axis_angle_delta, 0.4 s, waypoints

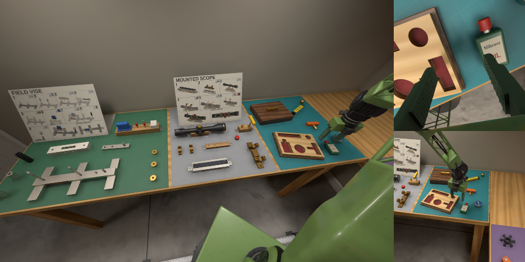R 764 -132 77, 0 0 -100, 38 -92 0, 66. Base. Camera 6 235 680, 56 34 -76, 52 -86 0

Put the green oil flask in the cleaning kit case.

position: 1.3 -5.7 -3.6; rotation: -0.03 -0.02 1.00 7.2
base: 0.0 0.0 0.0
